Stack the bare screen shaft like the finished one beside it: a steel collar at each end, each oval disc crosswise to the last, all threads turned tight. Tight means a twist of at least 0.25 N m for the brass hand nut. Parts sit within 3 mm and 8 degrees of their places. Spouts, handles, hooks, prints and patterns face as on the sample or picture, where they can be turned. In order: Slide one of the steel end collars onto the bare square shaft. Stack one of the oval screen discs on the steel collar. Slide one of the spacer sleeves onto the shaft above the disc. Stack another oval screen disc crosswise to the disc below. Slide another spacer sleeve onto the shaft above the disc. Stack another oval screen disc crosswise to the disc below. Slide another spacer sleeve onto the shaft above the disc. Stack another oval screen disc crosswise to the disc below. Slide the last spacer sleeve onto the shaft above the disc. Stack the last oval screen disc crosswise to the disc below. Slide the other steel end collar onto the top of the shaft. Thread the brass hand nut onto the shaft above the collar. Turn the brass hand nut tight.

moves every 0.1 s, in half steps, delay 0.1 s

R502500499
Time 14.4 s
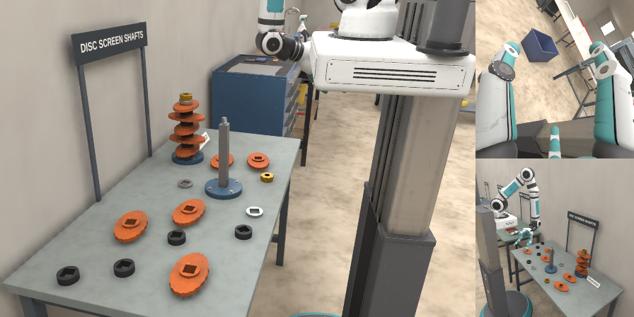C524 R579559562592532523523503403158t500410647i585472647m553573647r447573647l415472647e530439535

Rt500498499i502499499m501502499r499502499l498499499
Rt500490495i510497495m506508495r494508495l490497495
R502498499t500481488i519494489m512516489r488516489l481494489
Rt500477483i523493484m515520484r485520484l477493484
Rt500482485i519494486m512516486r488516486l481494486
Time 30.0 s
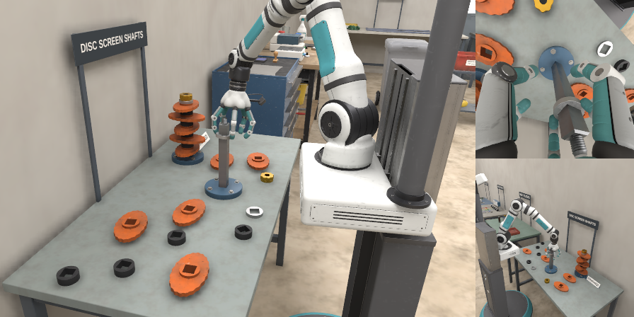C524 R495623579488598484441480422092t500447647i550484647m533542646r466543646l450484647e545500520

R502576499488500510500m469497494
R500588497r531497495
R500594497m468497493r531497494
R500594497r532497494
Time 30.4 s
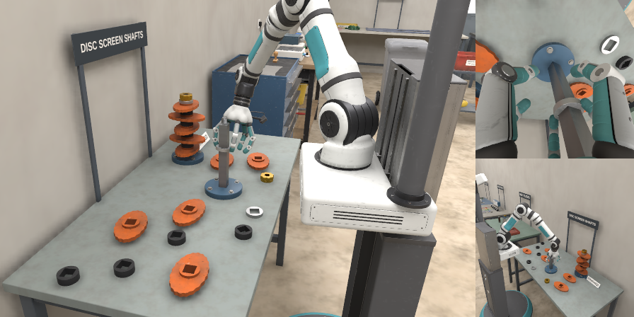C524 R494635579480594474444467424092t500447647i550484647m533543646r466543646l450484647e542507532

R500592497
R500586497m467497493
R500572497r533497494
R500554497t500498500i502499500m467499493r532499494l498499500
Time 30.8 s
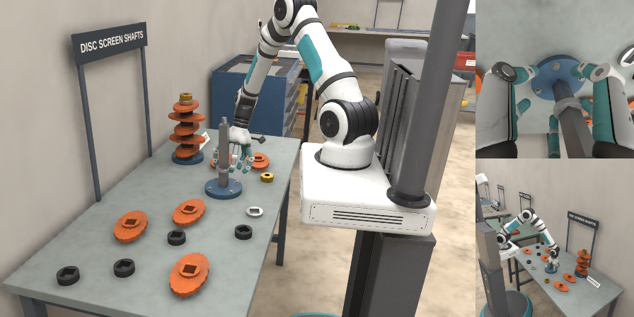C524 R494655579480594473443467425092t500447647i550484647m533543646r467543646l450484647e536517541

R500534497t500495500i506498500m469502494r530502495l495498500
R500520497t500491500i509497500m471506495r528506496l491497500
R503508500t500489500i510497500m474511496r526510497l489497500
R505500503t500489500i511497500m477514497r523514497l489497500
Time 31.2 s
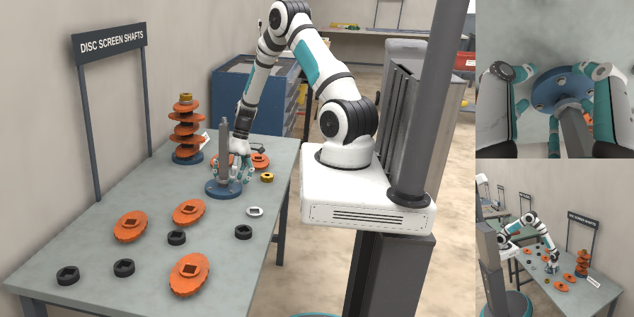C524 R494667579480594474443467424097t500442647i555482647m533544646r466544647l446482647e534523545

R507496505t500489500i511497500m480517498r519517498l489497500
R505496503t500489500i511496500m484519498r515519498l489496500
R503496500t500490500i510497500m487520498r513519498l490497500
Rt500489499m487519496r510516497
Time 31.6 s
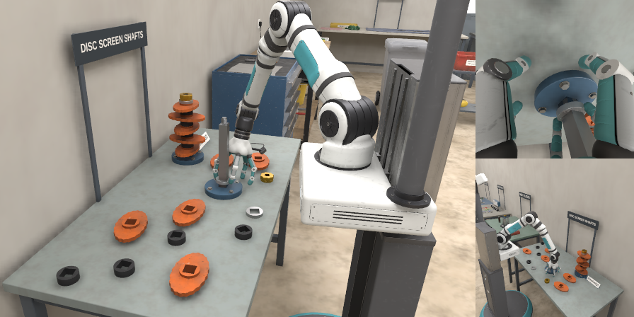C524 R496667581480595474443468424119t500431647i568478647m534557648r466558648l432478647e535523546

Rt500490499m489515497r508511498
Rt500492499m511498501r484496501
Rt500492498m517493501r480491501
R503498500500500500500m517491501r482491501
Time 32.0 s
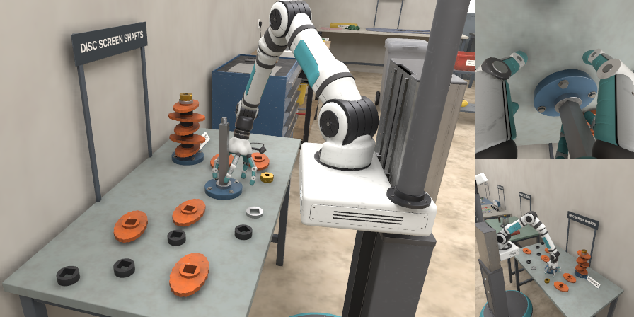C524 R496667580481595475443468424139t500423647i574476647m526574645r472573646l426476647e535523546

R508486509506498501500t500493498
R510470522513494497500m507496500
R517462543523490494500t500503501
R519468559531488493500i502499500m504500500r498501500l498499500
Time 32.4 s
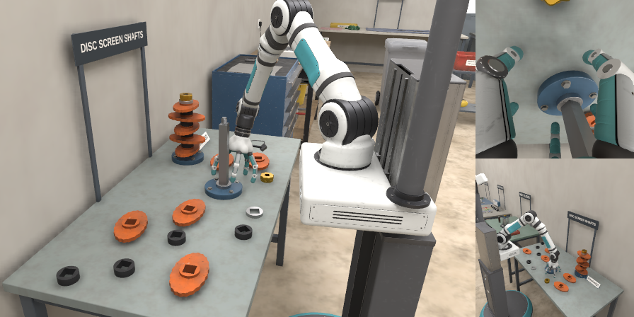C524 R497664583482596479444473422144t500416645i574476647m543565647r455564647l426476647e536521544

R514474571532486492500t500500502i505498500m504504500r496504500l495498500
R504480579532486492500t500495501i508497500m505507500r495506500l492497500
R494486585532486492500t500491500i510497499m506508499r494508499l490497499
R488488590532486489500t500490498i510497498m506509498r494508498l490497498
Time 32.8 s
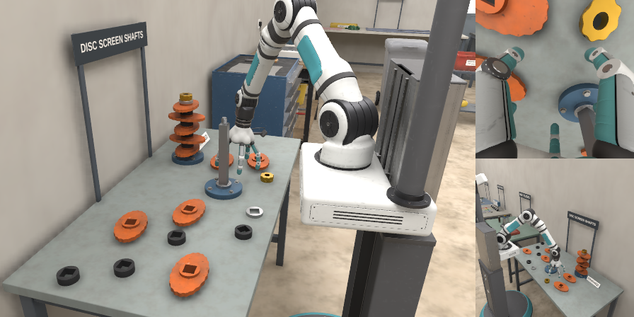C524 R500659599489599500452494413151t500416647i579474647m549567647r451567647l421474647e537518542

R484488595530486486500t500489496i510497496m507509496r494509496l490497496
R482490599529486485500t500489494i511496494m507509494r493509494l489496494
R479490599529486485500t500489493i510496493m506509493r493509493l489496493
R475488597527486483500t500493495
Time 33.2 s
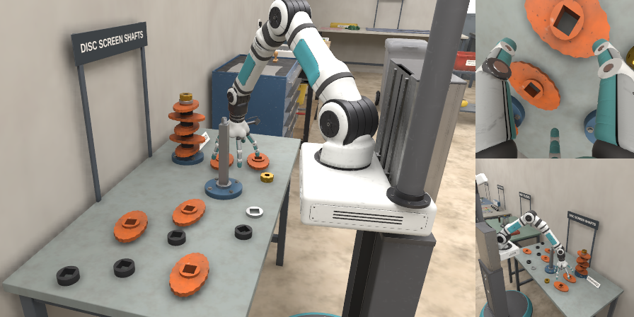C524 R497657620497598520462518409158t500403643i591471643m556578643r444577644l409471643e534523545

R470488591526484481500i504499497l496499497
R470490581525484480500
R475494559520488484500m501500500
R483496537514492489500
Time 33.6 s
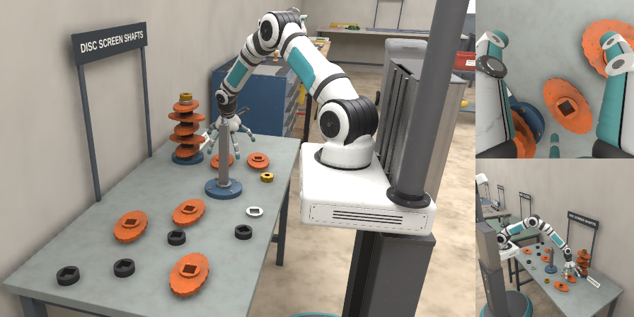C524 R491655640506592538477539411158t500396638i598468639m560584638r439584639l402468639e528532549

R493496516
hold
hold
hold
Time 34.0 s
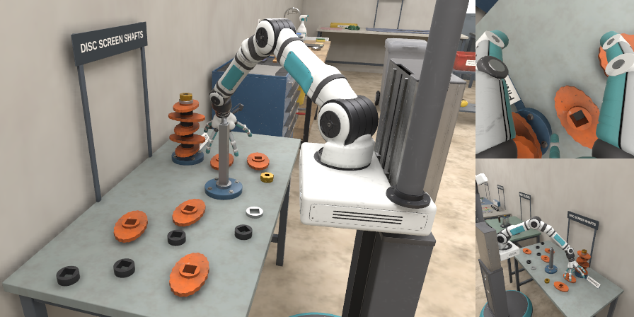C524 R488655646509589544482545413158t500396638i598468639m561584638r439584638l402468638e526536550

R500512497503500500500
R500528497
R502538499
R502536499t500502501i498500501m498498501r502497502l502501501
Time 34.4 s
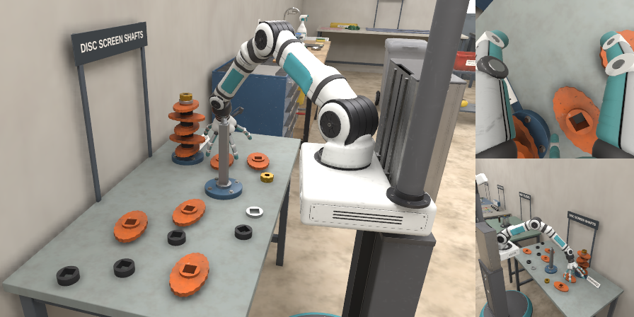C524 R488658646509589545482546413158t500396638i598468639m561584638r439584638l402468638e525537551

R503528497t500506504i495502504m496495504r504495504l506502504
R502516496t500509506i492503506m494493506r506492506l509503506
R499504493503500500500t500511507i490503507m494491507r507491507l511503507
R497496487t500510505i489504505m494491505r507491505l511503505
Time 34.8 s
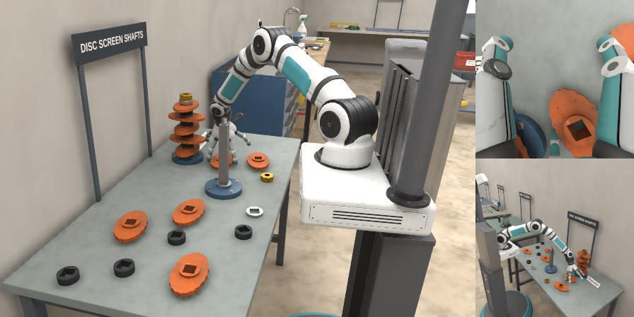C524 R488664645509589545482546413158t500403643i593470643m557579642r443578642l408470642e524541552

R499494486t500509503i488504503m500500499r499502499l511503503
R501496489t500507501i494502501m500503498l508503501
R499496493t500505500i497501500
Rt500503500i498500500m501503499
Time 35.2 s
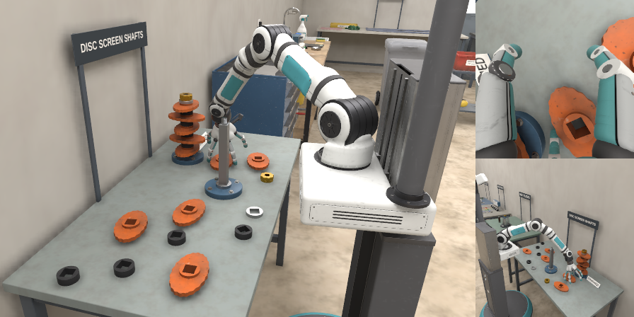C524 R488664643509588546482547414158t500414647i581474647m556576643r443578643l420474647e524540551

Rt500499501i487504503m494492504r509488506l512504503
Rt500517505i465511503m478471509r524467510l534511503
Rt500534505i445518495m465452507r537450507l555518495
Rt500536503i449516490m463454502r538452501l551516490
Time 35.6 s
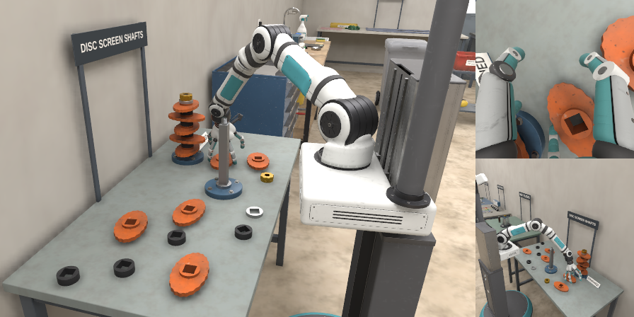C524 R488664643509588546482547413144t500424650i560480650m553564648r448562649l440481650e523540551

Rt500483495i529491497m497509497r501512496l471490497
Rt500472494m497525495r501529494
Rt500473495i550484500m497530495r501535493
Ri521493496m496517495r502521493
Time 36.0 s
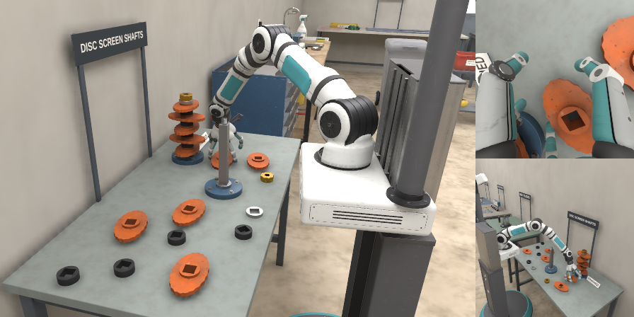C524 R488664643509588546482547414139t500425649i559481650m554558647r446557648l441481650e524540551

Ri506498498m495509497r504512496
Rm493505500r506506499
Rm492501502r507500502l499500500
R503492497m492498503r508496503
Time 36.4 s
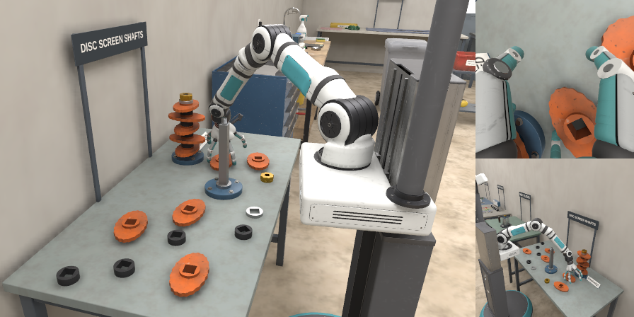C524 R488664643509588546482547414158t500417647i579474646m553577642r446579641l422474647e523540551

R505474496497504503500m491494504r509493504
R506450495497508505500m490493504r510491505
R513420487495510509500m489491505r511490506
R517402476495510509500m488491504r512490506
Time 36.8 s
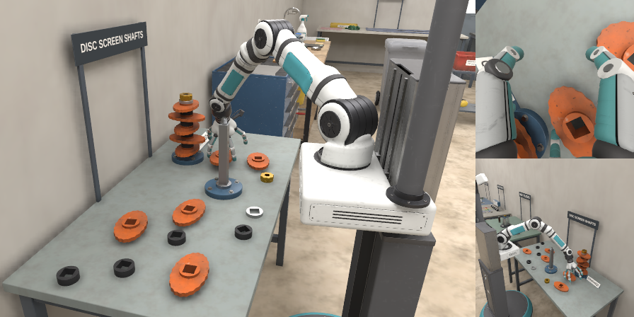C524 R488659643509589545479546414158t500417647i579474646m553575643r446576642l421474647e525536550

R516394466495510509500m487491504r514490505
R512398457493508508500m486492504r515491504
R507400451492506506500m485493504r515492504
R501402448494506505500r515493504
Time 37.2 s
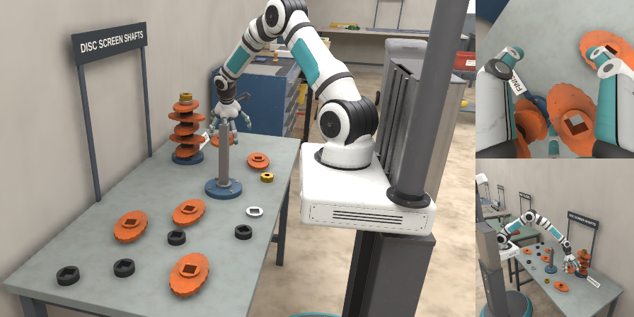C524 R491636635505591541469540414155t500417647i579474646m553568645r447568645l421474647e531520541

R497402446495504504500m483495503r516494504
R496404444494502502500m483495503r517495503
R496404441493502501500m482495503
R498406440494502499500m481495503r518495503
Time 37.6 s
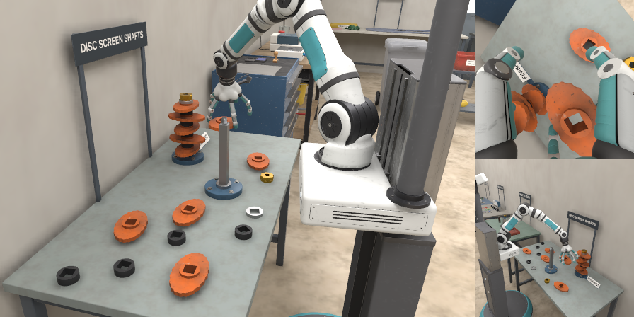C524 R490616624504593538466537413153t500417647i579474646m553567646r447566646l421474647e537507529

R498408437496502498500r519496503
R497412433495500497500m480495503
R500422423496498495500m479495503r520496502
R505434414499496493500m478495503r521496502
